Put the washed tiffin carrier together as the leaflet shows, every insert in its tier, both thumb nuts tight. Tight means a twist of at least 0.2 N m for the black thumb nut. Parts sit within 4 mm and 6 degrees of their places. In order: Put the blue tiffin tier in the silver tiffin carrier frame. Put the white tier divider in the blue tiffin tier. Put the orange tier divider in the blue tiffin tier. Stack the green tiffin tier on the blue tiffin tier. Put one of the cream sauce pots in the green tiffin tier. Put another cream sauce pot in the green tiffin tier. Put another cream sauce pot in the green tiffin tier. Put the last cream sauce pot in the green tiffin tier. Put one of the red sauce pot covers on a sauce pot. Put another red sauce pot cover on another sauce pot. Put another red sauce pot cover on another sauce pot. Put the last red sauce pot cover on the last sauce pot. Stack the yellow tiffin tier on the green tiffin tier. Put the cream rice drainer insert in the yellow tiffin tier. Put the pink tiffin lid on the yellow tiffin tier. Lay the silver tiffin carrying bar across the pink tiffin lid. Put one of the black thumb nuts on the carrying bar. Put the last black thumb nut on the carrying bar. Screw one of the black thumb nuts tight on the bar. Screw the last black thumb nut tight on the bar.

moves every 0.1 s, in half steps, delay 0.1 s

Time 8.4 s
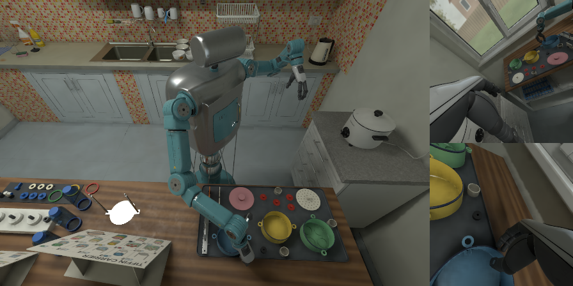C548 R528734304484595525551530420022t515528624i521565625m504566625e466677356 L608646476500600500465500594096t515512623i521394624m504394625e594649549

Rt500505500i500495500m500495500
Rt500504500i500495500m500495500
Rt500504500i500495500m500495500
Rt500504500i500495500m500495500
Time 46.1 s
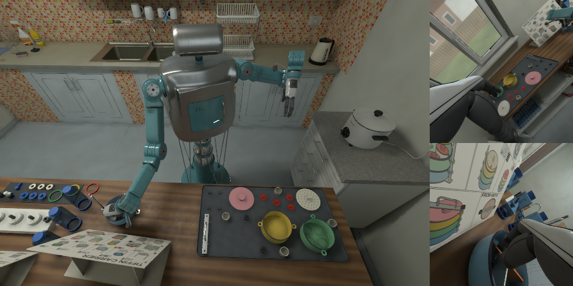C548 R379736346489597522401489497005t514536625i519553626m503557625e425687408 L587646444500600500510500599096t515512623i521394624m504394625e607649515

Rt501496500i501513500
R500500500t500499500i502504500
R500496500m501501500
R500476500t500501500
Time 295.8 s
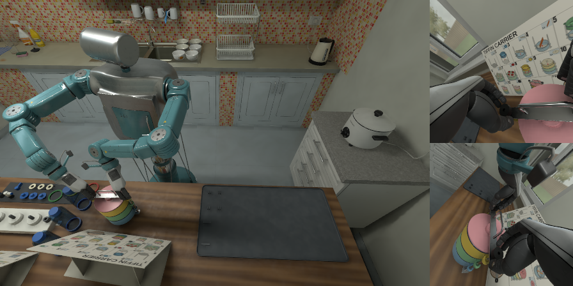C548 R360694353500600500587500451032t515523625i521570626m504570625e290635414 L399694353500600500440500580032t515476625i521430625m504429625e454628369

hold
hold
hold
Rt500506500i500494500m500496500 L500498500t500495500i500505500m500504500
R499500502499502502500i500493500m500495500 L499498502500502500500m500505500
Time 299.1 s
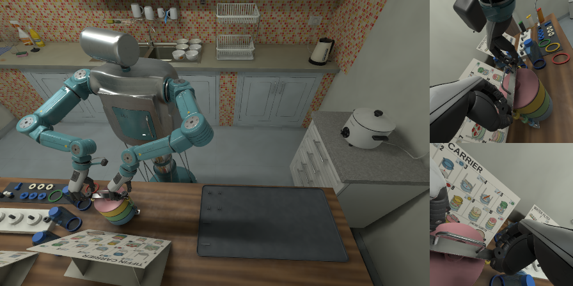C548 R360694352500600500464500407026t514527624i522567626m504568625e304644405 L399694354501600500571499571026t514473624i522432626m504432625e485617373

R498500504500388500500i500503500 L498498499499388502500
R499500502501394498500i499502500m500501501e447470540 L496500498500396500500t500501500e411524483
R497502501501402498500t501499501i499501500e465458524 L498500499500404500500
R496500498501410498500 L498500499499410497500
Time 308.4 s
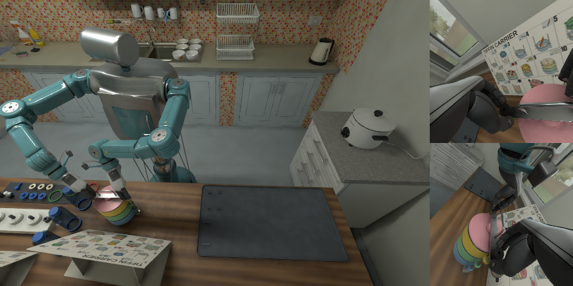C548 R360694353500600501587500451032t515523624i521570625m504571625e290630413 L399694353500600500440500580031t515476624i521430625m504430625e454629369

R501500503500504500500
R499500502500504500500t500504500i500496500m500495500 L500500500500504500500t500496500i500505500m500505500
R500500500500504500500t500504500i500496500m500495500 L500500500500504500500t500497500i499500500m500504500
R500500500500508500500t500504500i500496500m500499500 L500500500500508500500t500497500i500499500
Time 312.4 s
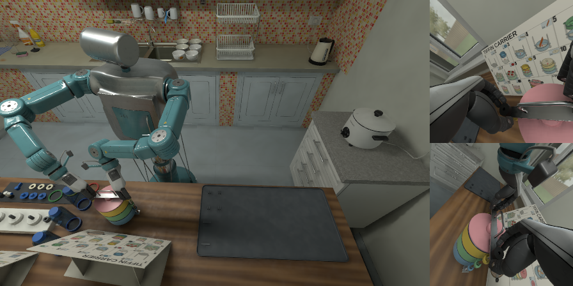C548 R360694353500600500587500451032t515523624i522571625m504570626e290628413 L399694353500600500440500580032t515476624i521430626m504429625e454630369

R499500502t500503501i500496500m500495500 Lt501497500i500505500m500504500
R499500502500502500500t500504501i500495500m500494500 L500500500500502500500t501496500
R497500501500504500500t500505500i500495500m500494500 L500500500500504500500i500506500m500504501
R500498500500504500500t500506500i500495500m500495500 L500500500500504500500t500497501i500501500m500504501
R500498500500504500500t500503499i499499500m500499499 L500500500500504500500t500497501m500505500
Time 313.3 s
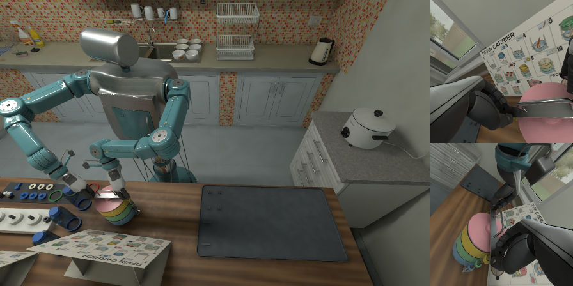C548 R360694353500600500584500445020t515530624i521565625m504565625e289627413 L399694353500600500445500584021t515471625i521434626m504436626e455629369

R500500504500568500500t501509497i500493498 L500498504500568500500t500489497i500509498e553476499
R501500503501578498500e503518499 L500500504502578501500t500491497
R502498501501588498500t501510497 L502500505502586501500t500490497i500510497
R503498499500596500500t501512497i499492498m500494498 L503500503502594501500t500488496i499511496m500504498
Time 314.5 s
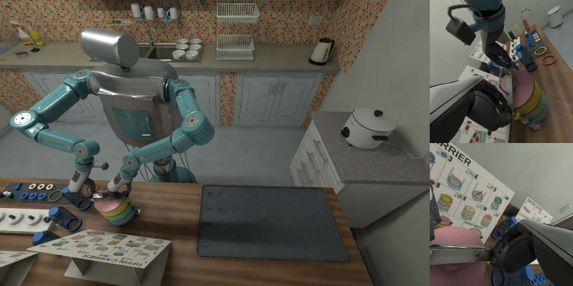C548 R360694352500600500442500419020t515530624i521565625m504565626e308634401 L399694353500600500586500551019t515470624i521436625m504437625e486615373

hold
Li500508498
hold
R501496503
hold
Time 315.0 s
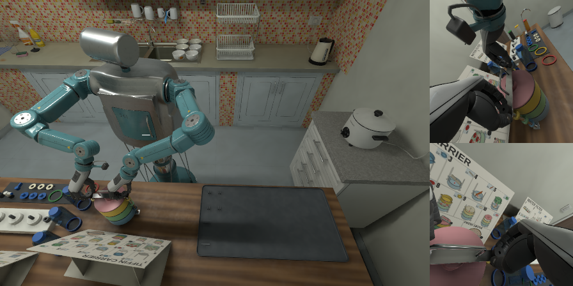C548 R360694352500600500442500418020t515530624i521565625m505565626e308634401 L399694353500600500586500551020t515471624i521436625m504437625e486615373

hold
R497498501500498500500t500508497i500494498 L499498502498498499500t501491498i499506498m500503499
R497498501500496500500t500504499i500497499m500498499 L499498502498496499500t500496499i500503499m500501499
R497498501500494500500t500499500i500501500m500501500 L499498502500496500500t500501500i500499500m500499500
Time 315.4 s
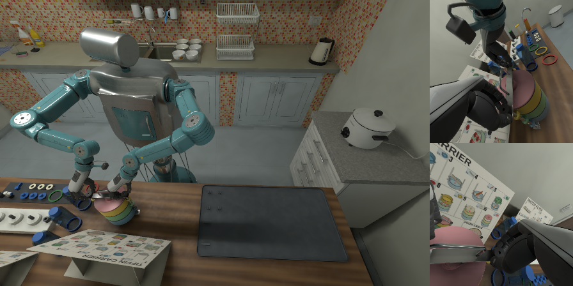C548 R360694352500600500443500418020t515529624i521565625m504564626e307634401 L399694353500600500585500552020t515471624i521435625m504436625e486616373

R497498501500488500500 L499498502500488500500
R499498502500452500500t500499500i500502500m500502500 L501500503500452500500t500502500i500499500m500499500
R500500504500412500500t500498500i500502500m500503500e432478540 L503500503500412500500t500502500i500498500m500498500
R499500506500390500500t500496500i500504500m500504500 L500500500500390500500t500504500i500496500m500497500
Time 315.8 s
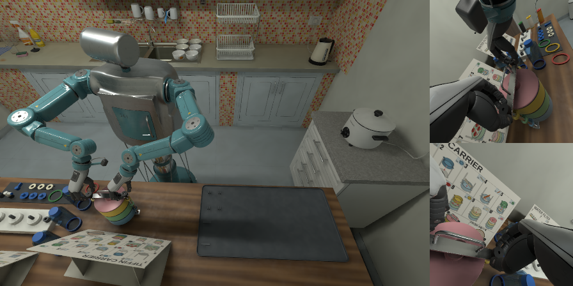C548 R360694353500600501464500407024t516528624i521567625m504566626e304634403 L399694354500600501571499570024t514473624i522433626m504433626e486618373

R498500505500388500500t500496500i500504500m500504500 L499500497498386499500t501504500i500496499m500496499
R498502504501398498500i500503500e449474541 L498500499498398499500
R497500501501408498500i500501500e473460523 L498500499498408499500i500499500m500498500
R498500499501416498500i500499500 L501502498498416499500
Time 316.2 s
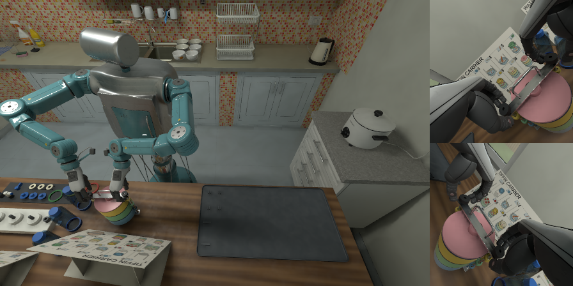C548 R360694354499600501538501408032t515524624i521571626m504571626e291629412 L399694354500600500503500600032t515477624i522429625m504429625e472626369

R499498497501426498500 L501502498498424499500e435518498
R500500496498432499500 L501502498501432498500m500501500e441506500
R502498496498436499500 L500500496501438498500
R503500499500456500500 L499500497500458500500
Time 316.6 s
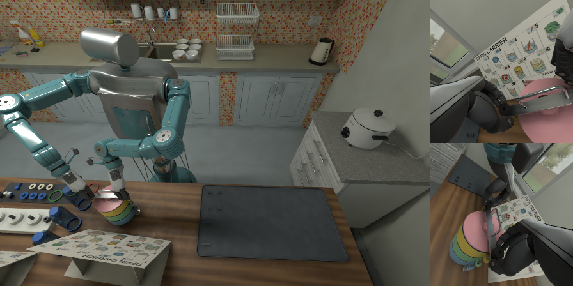C548 R359694353499600500580500440032t515524624i521570625m504571626e290623413 L399694353500600500451500587032t515477624i522429625m504429625e458629369

L500500500
R502500501500496500500
hold
hold
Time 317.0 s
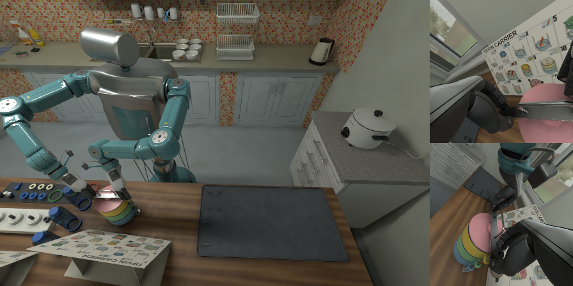C548 R360694353500600500587500451032t515524624i521570625m504571626e290626412 L399694353500600500440500580032t515477624i522429625m504430625e454631369

R498502499500502500500t500504500i500495500m500494500 Lt500495500i499505500m500505500
R498502499501504498500 L500500500498502499500
R500500500t500504500i500494500m500494499 L500500500498504499500i500505500m500505500
R500500500500504500500t500504500i500495500m500495499 L500500500500504500500t500496500i500505500m500505500
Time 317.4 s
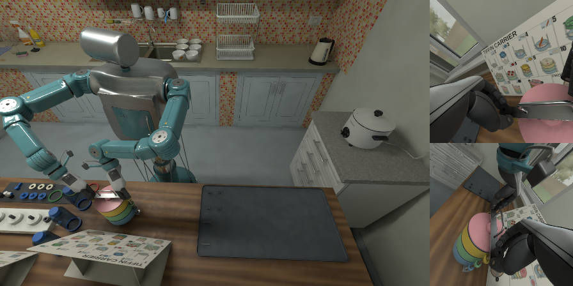C548 R360694353500600500586500450024t516527624i521566626m504566626e290626412 L399694353500600499441501581024t515473624i521433625m504434625e454631369

Ri500499500 L501500498500504500500t500496500i500501500
R500500500500508500500t500502500i500497499m500499500 L500500500500508500500t500497499i500502499m500501499
R499500502502530501500t500507498i499493498m500498499e496490505 L499500502500530500500t501491498i500506498m500501499e519484497
R498500504502554501500t501513496i499490497m500496498e492490508 L500500504500554500500t501486496i500510497m500503498
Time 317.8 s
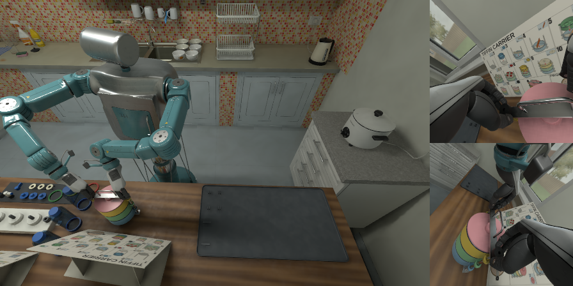C548 R360694353500600500583500445021t515528625i521565626m504565626e290625413 L399694353500600499446501584021t515472624i521435625m504436625e455630369

R498500504500566500500t502514496i499489497m500494498 L500498504500566500500t501488497i500509498
R500500504500574500500 L500500504502574501500t500487496i499510497m500505498
R501500503500582500500 L501500503502580501500t500486496i499511497
R502498501499590502500 L503500503500588500500i499512497e577478509
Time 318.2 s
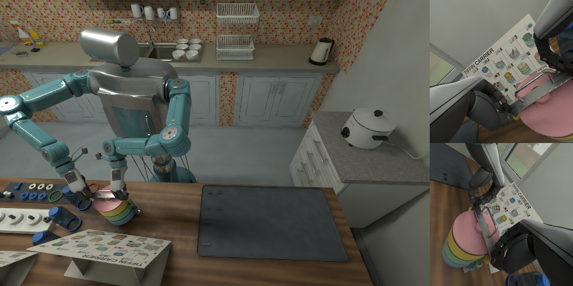C548 R360694353500600501548501412019t515530624i521564626m504564625e289625413 L399694353500600500492500600019t516470624i521435625m504437625e465626369

R502498501499600502500 L503500503500600500500
R503498499499608502500e560522452 L503500503503608499500e583472521
R501498498499606502500 L503500503503606499500
R502498496499600502500 L501500503502600501500e539462515
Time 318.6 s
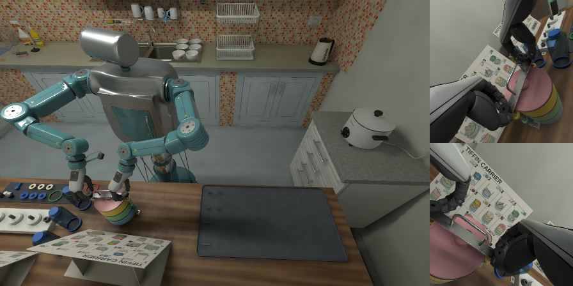C548 R360694353500600501479501402019t515530624i521564626m504564625e297630407 L399694354501600500560500580019t516470624i521435626m503437625e481621371

R501498498499568502500 L500498500501568503500
R500498500500530500500 L498498499
L497498501500506500500
hold
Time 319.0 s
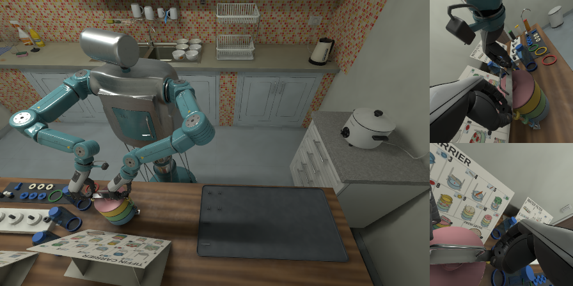C548 R360694352500600500442500419019t515530624i521564626m504564626e308634401 L399694353500600500586500551019t515470624i521436626m503437625e486616373

hold
hold
R499498502499498502500t501508498i500493498m500497499 L500500500500496500500t501491498i499507498m501503499
R499498502499496502500t500501500i500499500m500499500e497490501 Lt500499500i500501500m500501500
R499498502500494500500t500499500i500501500m500501500 L500500500500494500500t500501500i500499500m500499500
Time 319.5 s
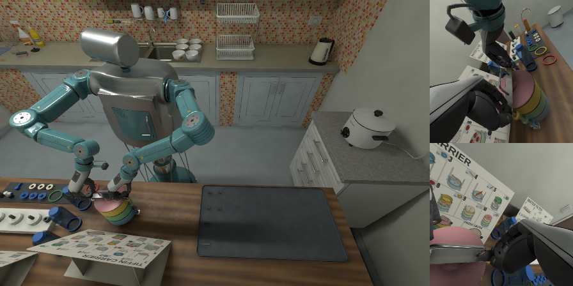C548 R360694352500600500443500418019t516530624i521564626m504564626e308633401 L399694353500600500586500552019t515470624i521436626m504437625e486616373

R499498502500486500500t500499500i500501500m500502500 L499500502500488500500t500501500i500498500m500498500
R498500504500452500500t500498500i500502500m500502500 L500502504501452498500t500502500i500498500m500498500
R500500504500412500500t500497500i500502500m500503500e435482539 L501500503501412498500t500502500i500498500m500498500
R499500506501392498500t500495500i499505499m500505499 L500500500500390500500t501504500i500495500m500496500
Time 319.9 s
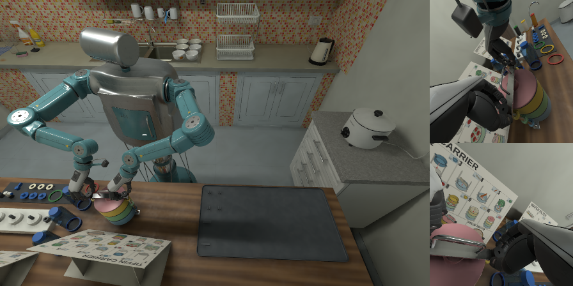C548 R360694352499600500457500410024t516528624i521567626m504566626e304632402 L399694354501600500577499564024t514472624i521433626m504434625e485618373

R498500504501388498500e432474551 L498498499497388501500i500496499m500496499
R497502501500398500500 L498498499497398501500i500498500
R498500499501408498500i501500500e475462522 L499500497498408499500m501499500
R498500499501418498500i501499500 L499500497499416497500t500501500i500501500
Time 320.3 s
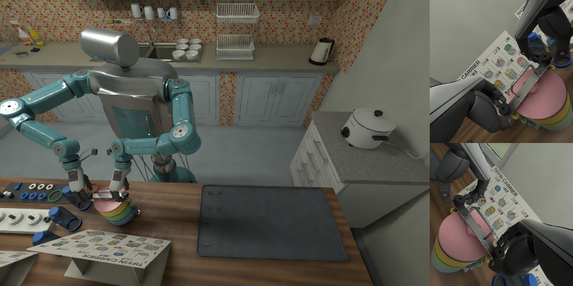C548 R360694353499600500531501405033t516523624i521571625m504571625e291627412 L399694354499600500511500599032t515476624i521429625m503429625e472625369

R497498497501426498500i500499500m500499500 L499500497499426497500e434518497
R498500495500434500500 L501502498500432500500e441506500
R501500494498438499500 L502500496500438500500
R503500499498456499500 L501498498498458499500
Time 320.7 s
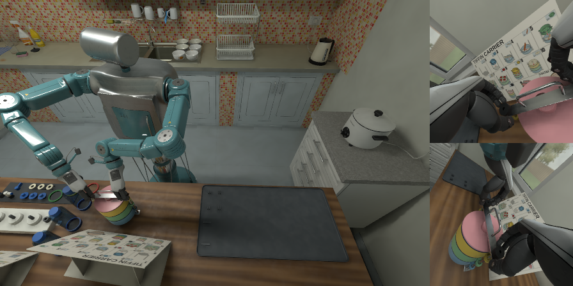C548 R359694353499600500579501439032t516523624i521570625m504570625e291622412 L399694353500600500451500587032t515477624i521430625m504429625e456629369

R501500503501478498500 L500500500498482499500
R502500501500494500500 L500500500500496500500
R500500500
hold
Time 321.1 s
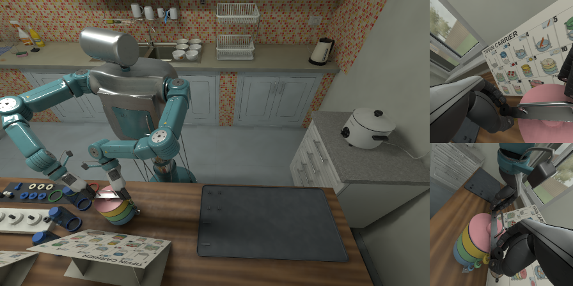C548 R360694353500600500587500451032t516523624i521570625m504570625e291625412 L399694353500600500440500580032t515477624i521430625m504429625e454630369

Rt500504500i500496500m500496500 L500502500t500496500i500505500m500504500
R499500502500502500500t500505500 L500502500500502500500t500495500m500505500
R499500502500504500500i500496500m500496500 L500502500500504500500t500495500i500505500m500505500
R500500500500504500500t499504500i500496500m500496500 L500500500500504500500t500496500i500505500m500505500
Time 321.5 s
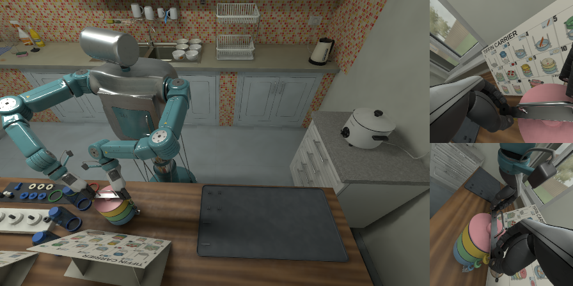C548 R360694353500600500587500451027t516526624i521568625m504567625e291624412 L399694353500600500440500580026t515474624i521433626m504432625e454630369

R500500500500504500500t499504500i500496500m500496500 L500500500500504500500t500499500i500501500m499500500
R500500500500504500500t499500500i500499500m501500500 L500500500500504500500t500496499i499504499m500500499
R500502500502514501500t501506498i500497499m500499499 L499500502500514500500t500491498i499506498m500501499
R499502502502536501500t501512496i500493497m500497498e497488503 L501500503500536500500t501491497i500507498
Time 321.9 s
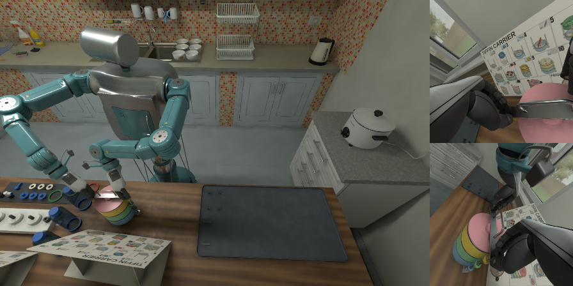C548 R360694353500600500585500447022t515528625i521565626m504565625e291623412 L399694353500600500443500582022t515471624i521435626m504435625e455630369

R498500504500556500500t502515496i500491497m500495498e490502509 L500500504500556500500t500490498i500508498m500503500e543476497
R500500504500566500500t502513496e489520510 L500498504500566500500t500490497i500509497
R501500503500574500500i499490497m500494498 L500498504500574500500t500489497i499510497m500503499
R502500501500582500500 L501500503502582501500t500487497i499511497m500504499
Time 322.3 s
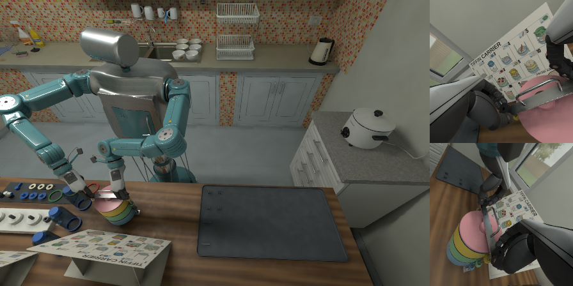C548 R360694353500600501558501419019t515531623i522565625m504566625e289626413 L399694353500600500480500598019t516470624i522435626m504436625e465625369

R502498501500592500500 L503500503502590501500t500486496i499512496m500504498e580478511
R503498499500604500500t502512497 L503498503502602501500
R503498499499608502500e565522450 L503498503500608500500e581472520
R501498498499606502500 L504500502500606500500
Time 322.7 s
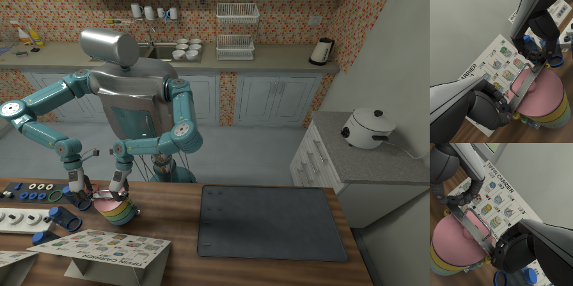C548 R360694353500600501494501400019t515531624i521565625m504565625e298631407 L399694354500600500546500589019t516469624i521435625m504436625e482621372

R499498497499596502500 L500498500502596501500
R498498499499560502500 L498498499501560503500
R499498502499524502500t501512497i499492498m501496499
R499498502t501513496i499491498 Lt500489497i500511497
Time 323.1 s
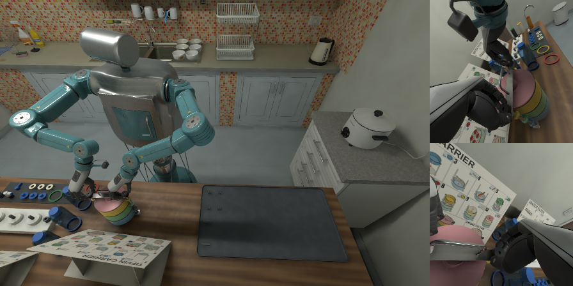C548 R360694352500600500443500418019t516530624i521564625m504564625e308634401 L399694353500600500586500551019t515469624i521435625m504436625e486616373

Lt500491497i500510497m501503499
Rm500495498 L500498500
R500498500500498500500t501507498i500495498m500497499 L498498499t500495499i499505499m500502500
R498498499501496498500t500499500i500500499m499500500 L498498499500498500500t500499500i499500500m499500500
